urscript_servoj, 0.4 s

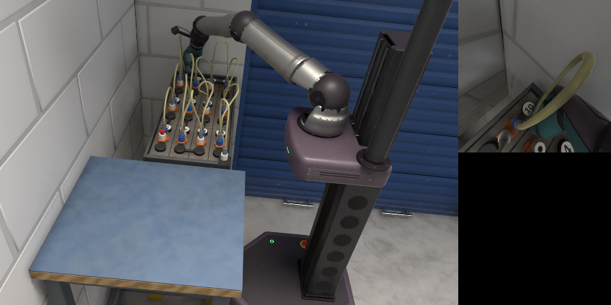R joints 43 76 -29 37 37 51 13, 535 -549 35, 9 36 -93, 29 -90 -32, 11, tips 15 29 124, 15 65 125, 6 44 74, -10 40 66, -21 39 59. Torso joints 717. Base. Camera 344 962 792, -2 -79 -61, -100 -5 9
servoj([0.7569, 1.3329, -0.5062, 0.6426, 0.6495, 0.8972, 0.2190])
rq_move(227)
set_thumb([0.015, 0.029, 0.124])
set_index([0.015, 0.065, 0.125])
set_middle([0.006, 0.044, 0.074])
set_ring([-0.010, 0.040, 0.066])
set_little([-0.021, 0.039, 0.059])
set_torso([0.717])
set_base([0.000, 0.000, 0.0000])

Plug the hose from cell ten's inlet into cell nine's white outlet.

servoj([0.7412, 1.3294, -0.5269, 0.6519, 0.6381, 0.8937, 0.2572])
rq_move(255)
set_thumb([0.015, 0.036, 0.124])
set_index([0.016, 0.058, 0.125])
set_ring([-0.010, 0.039, 0.066])
set_base([0.000, 0.000, -0.0003])
